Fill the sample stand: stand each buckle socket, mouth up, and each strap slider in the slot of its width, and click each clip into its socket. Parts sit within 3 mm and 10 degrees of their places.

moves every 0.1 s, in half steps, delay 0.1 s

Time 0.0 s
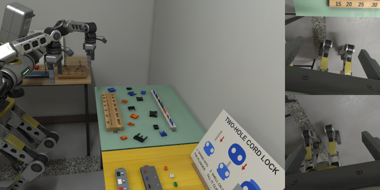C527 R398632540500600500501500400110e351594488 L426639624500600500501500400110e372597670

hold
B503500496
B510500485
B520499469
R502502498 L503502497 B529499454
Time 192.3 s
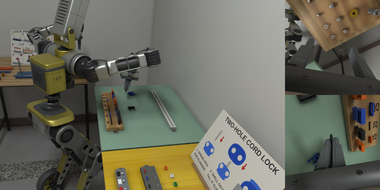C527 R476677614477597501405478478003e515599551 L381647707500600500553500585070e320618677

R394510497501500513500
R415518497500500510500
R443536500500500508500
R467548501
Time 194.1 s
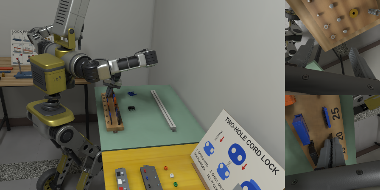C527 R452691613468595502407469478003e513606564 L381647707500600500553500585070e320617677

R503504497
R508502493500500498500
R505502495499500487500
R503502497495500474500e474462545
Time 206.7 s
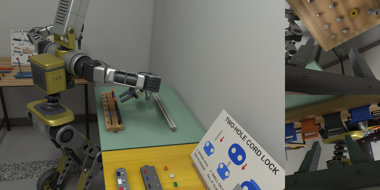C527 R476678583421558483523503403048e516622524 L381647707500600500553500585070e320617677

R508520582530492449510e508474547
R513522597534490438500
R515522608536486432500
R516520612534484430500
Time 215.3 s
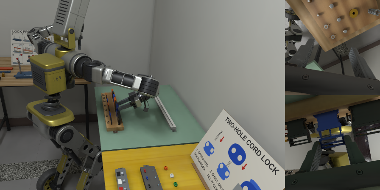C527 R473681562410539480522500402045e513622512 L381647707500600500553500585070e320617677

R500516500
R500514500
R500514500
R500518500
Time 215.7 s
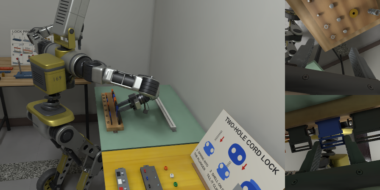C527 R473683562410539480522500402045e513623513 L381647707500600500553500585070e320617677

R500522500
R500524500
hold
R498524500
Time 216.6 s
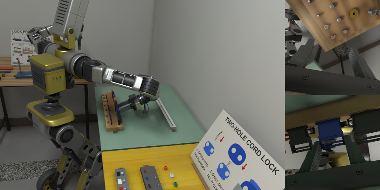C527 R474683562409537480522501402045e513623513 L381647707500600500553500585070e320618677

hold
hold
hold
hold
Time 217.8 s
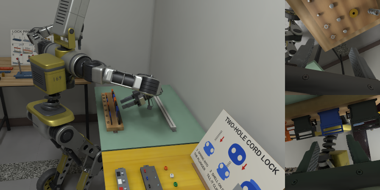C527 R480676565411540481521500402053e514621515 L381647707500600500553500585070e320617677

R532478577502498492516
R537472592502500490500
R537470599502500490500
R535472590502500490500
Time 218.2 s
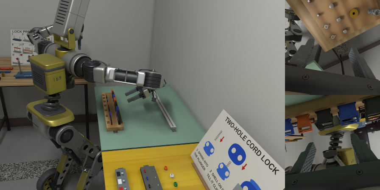C527 R487671582413545481522500402069e518619531 L381647707500600500553500585070e320618677

R529478574502500492500
R520486549501500494500
R512492529e498490526
R506496512
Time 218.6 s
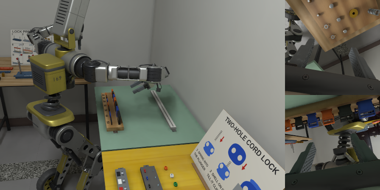C527 R493666596416550481522500403069e518617542 L381647707500600500553500585070e320618677

hold
hold
hold
hold
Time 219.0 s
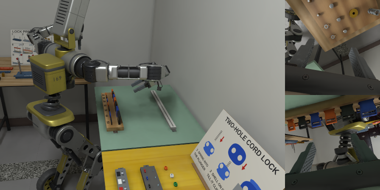C527 R493666597416550481522500402069e518617542 L381647707500600500553500585070e320618677

hold
hold
hold
hold
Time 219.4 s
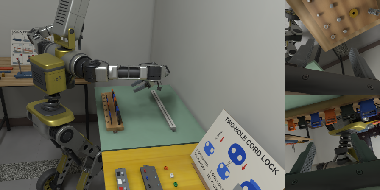C527 R493666597416550481522500402069e518617542 L381647707500600500553500585070e320618677

hold
hold
hold
hold
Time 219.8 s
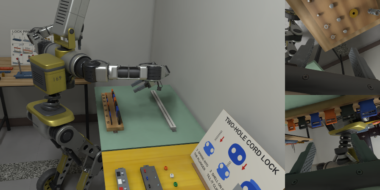C527 R493666597416550481522500402069e518617542 L381647707500600500553500585070e320618677

done
